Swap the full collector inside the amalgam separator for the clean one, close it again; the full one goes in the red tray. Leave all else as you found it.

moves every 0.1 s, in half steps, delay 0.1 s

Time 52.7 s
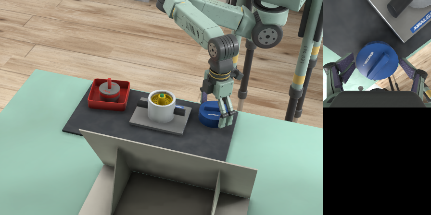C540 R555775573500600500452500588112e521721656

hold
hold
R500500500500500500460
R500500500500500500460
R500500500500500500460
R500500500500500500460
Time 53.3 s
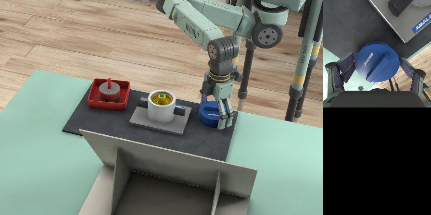C540 R555776573500600500452500588106e521722656

R500500500500500500460
R500500500500500500490
R500500500500500500490
R500500500500500500490
R500496500
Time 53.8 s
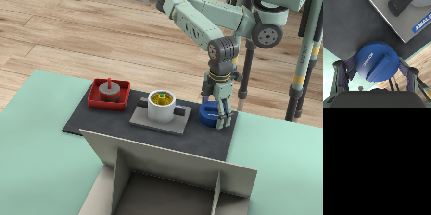C540 R555776573500600500452500588095e521722656

R497472500500502500500
R491444498500506500500
R476418498500508500500
R456406498500510500500
R431412496500510500500
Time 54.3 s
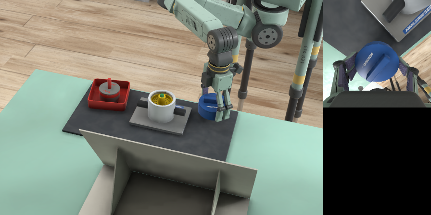C540 R553766572500600500455500589095e522718657

R414428495500510500500
R401450495502512501500e508484506
R394464495502512501500e506488499
R394484495502510501500
R400498494500510503500
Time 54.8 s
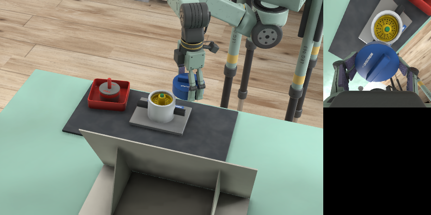C540 R530748572501600500464500593095e524713658

R427512495
R458516498499504502500
R483514499
hold
hold
